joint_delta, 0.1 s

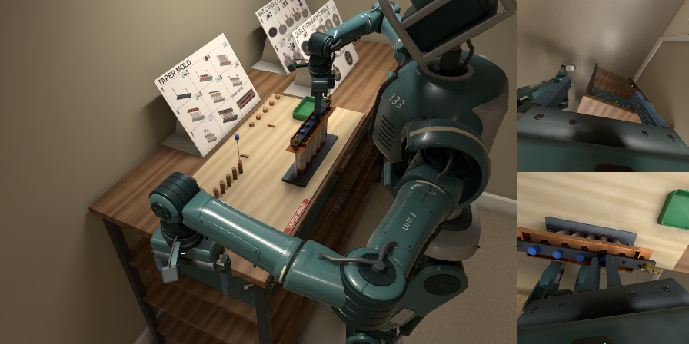R joints 94 75 -91 135 -88 91 52, 320 -275 1042, 1 1 -100, 13 -99 0, 12. L joints 105 72 -95 89 -85 100 -77, 451 449 1108, 0 0 -100, 100 -8 0, 110. Torso joints 460. Base. Camera 202 853 1742, 21 -73 -65, -97 -23 -5

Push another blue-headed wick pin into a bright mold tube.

R496500498500495496498488 B500500500
